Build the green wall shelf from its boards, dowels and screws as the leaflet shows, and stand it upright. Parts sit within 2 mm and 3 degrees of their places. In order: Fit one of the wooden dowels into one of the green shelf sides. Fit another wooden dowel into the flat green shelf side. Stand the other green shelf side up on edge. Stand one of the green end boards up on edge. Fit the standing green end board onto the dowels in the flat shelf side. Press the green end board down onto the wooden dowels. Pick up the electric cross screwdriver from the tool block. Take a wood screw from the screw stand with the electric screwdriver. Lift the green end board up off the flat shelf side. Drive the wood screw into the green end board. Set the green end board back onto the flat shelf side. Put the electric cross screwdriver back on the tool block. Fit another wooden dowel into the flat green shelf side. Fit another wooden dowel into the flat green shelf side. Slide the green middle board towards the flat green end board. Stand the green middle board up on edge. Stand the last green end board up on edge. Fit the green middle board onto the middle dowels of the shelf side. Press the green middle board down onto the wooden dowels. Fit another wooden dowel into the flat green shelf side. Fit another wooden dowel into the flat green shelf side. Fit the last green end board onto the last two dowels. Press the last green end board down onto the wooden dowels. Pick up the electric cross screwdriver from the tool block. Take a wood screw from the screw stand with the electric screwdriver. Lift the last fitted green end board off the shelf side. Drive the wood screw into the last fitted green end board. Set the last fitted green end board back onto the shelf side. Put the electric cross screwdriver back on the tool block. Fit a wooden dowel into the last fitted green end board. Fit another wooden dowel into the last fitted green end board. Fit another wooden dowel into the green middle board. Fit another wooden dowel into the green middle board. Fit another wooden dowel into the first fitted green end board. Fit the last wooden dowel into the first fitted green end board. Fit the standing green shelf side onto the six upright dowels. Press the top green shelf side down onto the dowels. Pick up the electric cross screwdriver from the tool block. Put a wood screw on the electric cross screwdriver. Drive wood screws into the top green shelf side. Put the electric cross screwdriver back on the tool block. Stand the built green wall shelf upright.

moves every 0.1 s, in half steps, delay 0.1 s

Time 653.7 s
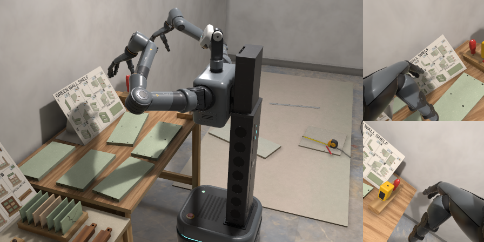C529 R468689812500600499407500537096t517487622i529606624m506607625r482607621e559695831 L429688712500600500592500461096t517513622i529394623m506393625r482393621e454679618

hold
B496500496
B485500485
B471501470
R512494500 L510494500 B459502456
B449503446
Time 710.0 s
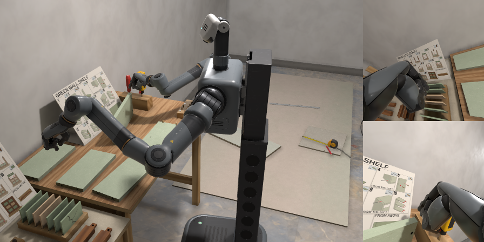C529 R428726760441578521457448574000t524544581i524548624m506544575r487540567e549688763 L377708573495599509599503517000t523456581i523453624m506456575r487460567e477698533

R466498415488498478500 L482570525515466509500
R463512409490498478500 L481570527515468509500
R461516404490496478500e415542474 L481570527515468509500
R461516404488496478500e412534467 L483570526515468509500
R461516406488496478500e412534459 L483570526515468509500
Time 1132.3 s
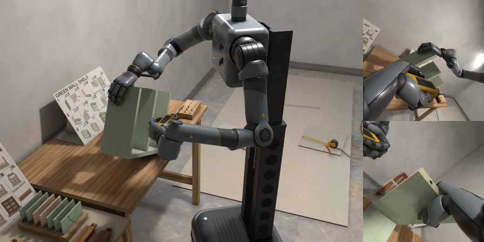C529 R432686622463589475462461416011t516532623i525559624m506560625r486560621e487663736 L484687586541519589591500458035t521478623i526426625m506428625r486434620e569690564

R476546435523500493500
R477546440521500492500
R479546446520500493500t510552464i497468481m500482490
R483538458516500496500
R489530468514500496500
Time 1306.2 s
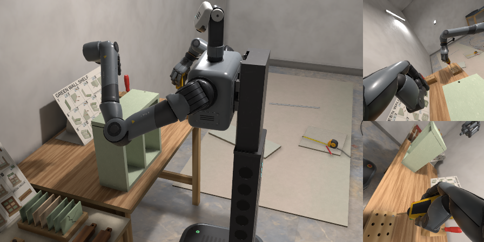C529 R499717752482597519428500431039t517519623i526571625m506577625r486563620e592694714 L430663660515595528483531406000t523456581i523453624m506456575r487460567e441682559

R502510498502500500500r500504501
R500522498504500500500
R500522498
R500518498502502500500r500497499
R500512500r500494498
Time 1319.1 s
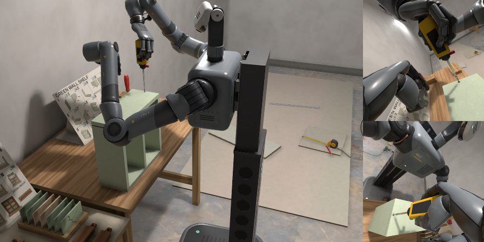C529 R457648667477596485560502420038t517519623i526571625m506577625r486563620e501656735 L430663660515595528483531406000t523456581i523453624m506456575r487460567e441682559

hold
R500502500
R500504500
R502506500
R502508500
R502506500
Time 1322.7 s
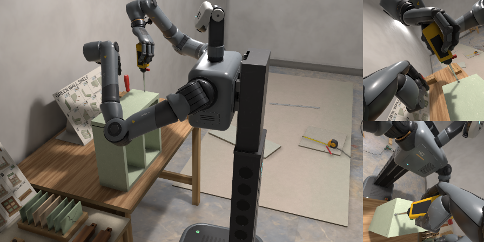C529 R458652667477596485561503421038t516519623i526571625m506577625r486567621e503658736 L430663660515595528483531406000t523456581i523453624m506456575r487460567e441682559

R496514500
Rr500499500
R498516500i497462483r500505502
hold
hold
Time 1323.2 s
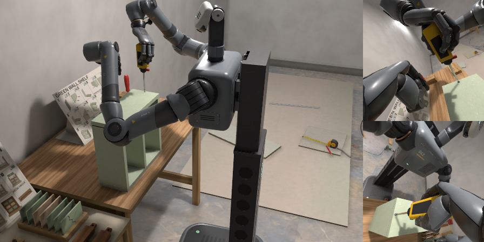C529 R458652667477596486561503421038t516519623i526570625m506577625r486565620e503658736 L430663659515595528483531406000t523456581i523453624m506456575r487460567e441682559

R496516502t509556471i497465485m500480494r500496499
Rr500494498
R496516500
Rm500479493r500504501
hold
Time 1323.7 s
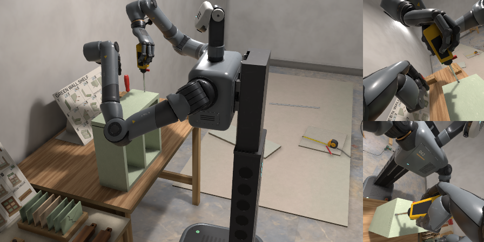C529 R458653667477596485561502421038t514519623i526570625m506578625r486561619e503659736 L430663660515595528483531406000t523456581i523453624m506456575r487460567e441682559

hold
Rr500495499
Rr501491497
Rr500494498
Rt512556471r499506502
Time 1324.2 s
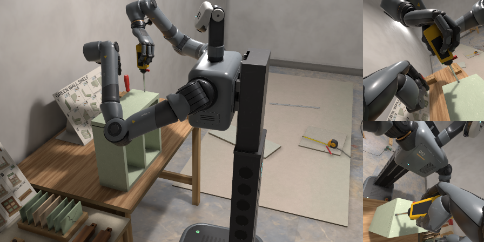C529 R458653667477596486561502421038t514519623i526571625m506578625r486559618e503659736 L430663660515595528483531406000t523456581i523453624m506456575r487460567e441682559

hold
hold
Rr500496499
Rt512555471r501491497
R496512500r500493498
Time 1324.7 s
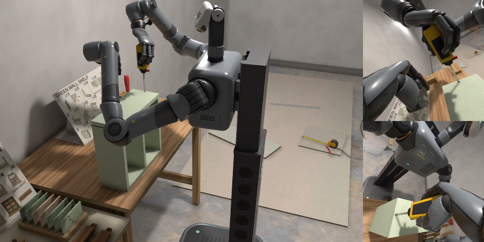C529 R458653667477596485561502421038t514519623i526571625m506578625r486563620e503659736 L430663660515595528483531406000t523456581i523453624m506456575r487460567e441682559

Rt512556471r500503501
R496512500r499508502
hold
Rr500498499
Rr501490497
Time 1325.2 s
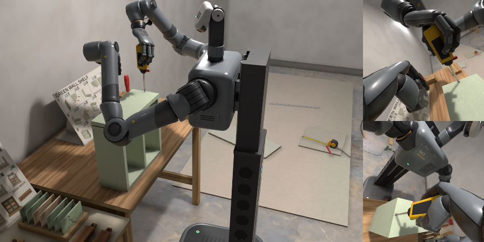C529 R458653667477596485561502421038t514519623i526571625m506578625r486567621e503659736 L430663660515595528483531406000t523456581i523453624m506456575r487460567e441682559

hold
Rt512556471r500498500
Ri497464484r499509503
hold
Rt512556470r499505501
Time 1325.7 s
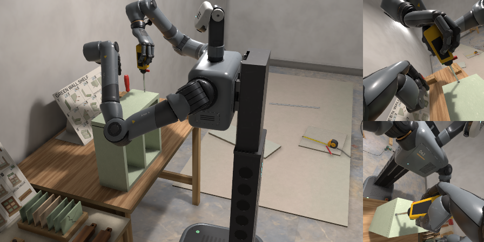C529 R458653667477596485561502421038t515519623i526571625m506578625r486567621e503659736 L430663660515595528483531406000t523456581i523453624m506456575r487460567e441682559

Rt512556471i497464485r500494498
Rr501489496
hold
Rt512556470r500503501
Ri497464484r499510503
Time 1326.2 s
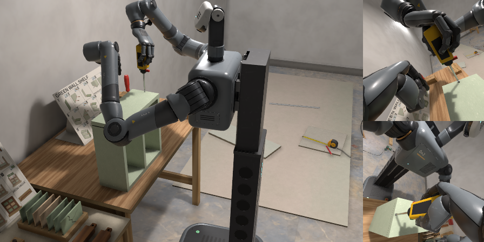C529 R458653667477596485561502421038t515519623i526571625m506578625r486559618e503659736 L430663660515595528483531406000t523456581i523453624m506456575r487460567e441682559

hold
R498512500r500499500
Rt512556471i497464485r501490497
R496514500
Rt512556470r499500500
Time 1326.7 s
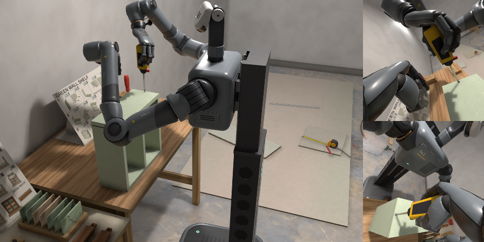C529 R458653667477596485561503421039t515519623i526571625m506577625r486559619e503659736 L430663660515595528483531406000t523456581i523453624m506456575r487460567e441682559

R496514500i497464484r499509503
R496516500
Rr500503501
Rt509556471r500494498
R496516502i497465485r501492497
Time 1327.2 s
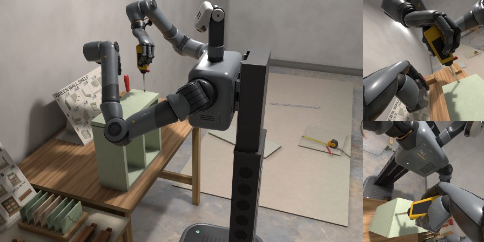C529 R458654667477596485561503421038t514519623i526571625m506578625r486566621e503659736 L430663659515595528483531406000t523456581i523453624m506456575r487460567e441682559

R496518502r500496499
R494518500i497465485r500503501
Rr500503501
hold
R494518502r500496499
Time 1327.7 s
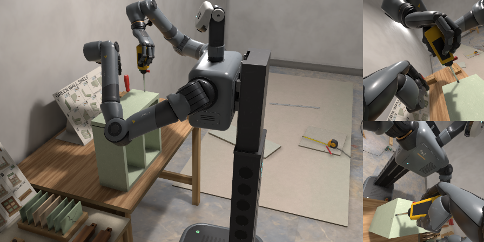C529 R458654667477596485561502421038t512519623i526570625m506578625r486565620e503659736 L430663659515595528483531406000t523456581i523453624m506456575r487460567e441682559

R494518502r500494498
R494520500
Rr500501500
hold
R492520501
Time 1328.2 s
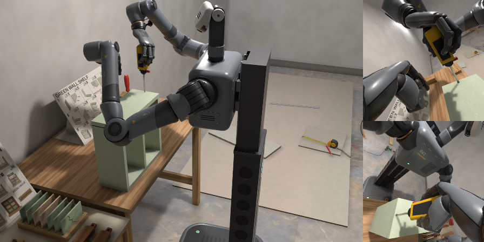C529 R458654666477596485561502421038t512519622i526570625m506578625r486563619e503660736 L430663659515595528483531406000t523456581i523453624m506456575r487460567e441682559

R492520501r500496499
hold
R492522501
Rr500501501
hold
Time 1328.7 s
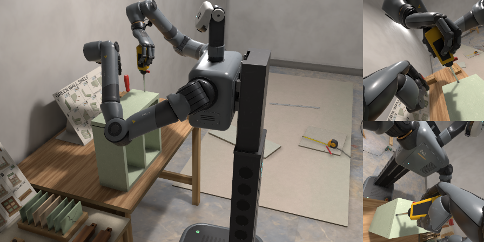C529 R458655667477596485561502421038t511519622i526570625m506578625r486561619e503660736 L430663659515595528483531406000t523456581i523453624m506456575r487460567e441682559

R492522499r500503501
hold
R492522501
R492522501r500496499
R492524501r500494498
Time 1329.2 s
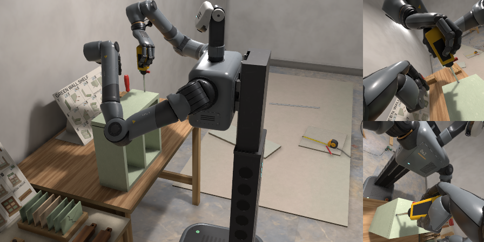C529 R458655666478596485561502421038t511519622i526570624m506578625r486564620e503660736 L430663659515595528483531406000t523456581i523453624m506456575r487460567e441682559

hold
Rr500501501
R492524501
hold
R492524501
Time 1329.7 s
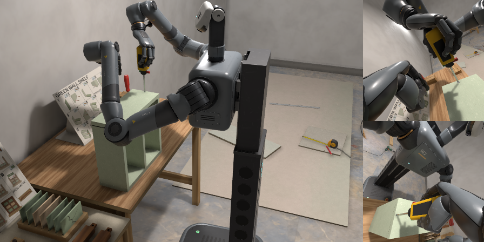C529 R458655666477596485562502421038t511519622i526570624m506578625r486564620e503660736 L430663659515595528483531406000t523456581i523453624m506456575r487460567e441682559

hold
R492524501
R492526501
hold
R490526501
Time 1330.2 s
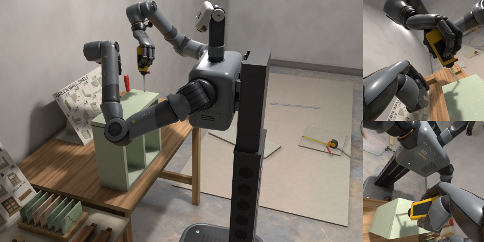C529 R458656666477596485562502421038t510519622i526570624m506578625r486564621e504660736 L431663659515595528483531406000t523456581i523453624m506456575r487460567e441682559

hold
R490526501
hold
R492526501
hold
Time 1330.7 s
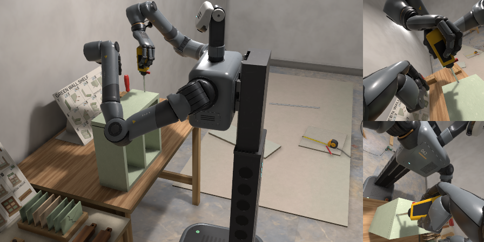C529 R458656666478596485562502421038t509519622i526569624m506578625r486564621e504661736 L431663659515595528483531406000t523456581i523453624m506456575r487460567e441682559

hold
hold
hold
R490524501
hold
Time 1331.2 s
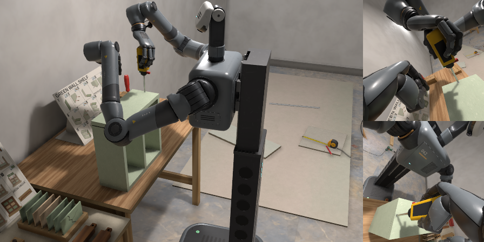C529 R458656666478596485562502422038t509519622i526569624m506578625r486565621e504661736 L431663659515595528483531406000t523456581i523453624m506456575r487460567e441682559

hold
hold
hold
hold
hold
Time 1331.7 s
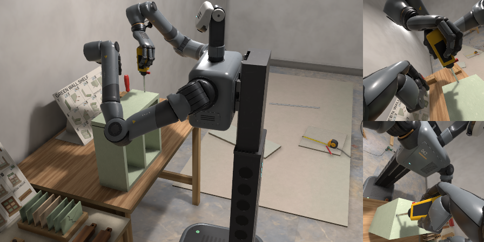C529 R458656666478596485562502422038t509519622i526569624m506578625r486565621e504661736 L431663659515595528483531406000t523456581i523453624m506456575r487460567e441682559

hold
hold
hold
hold
hold
